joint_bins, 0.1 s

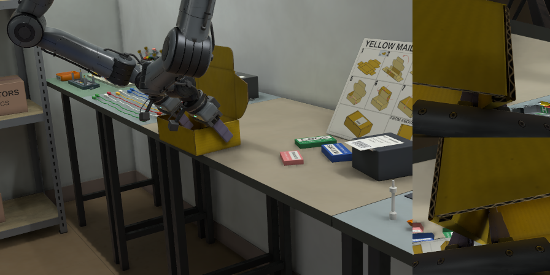R joints -17 -5 -60 80 70 -32 12, 268 3 861, 59 -18 -79, 31 95 1, 27. L joints -24 33 -29 103 3 -32 26, 326 214 848, 56 -17 -81, 29 96 0, 13. Torso joints 631. Base. Camera -969 -1135 1327, 69 67 -27, 68 -73 -7

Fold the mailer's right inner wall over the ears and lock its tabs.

128 128 128 128 127 128 129 2 128 128 128 128 128 128 128 11 128 128 128 128
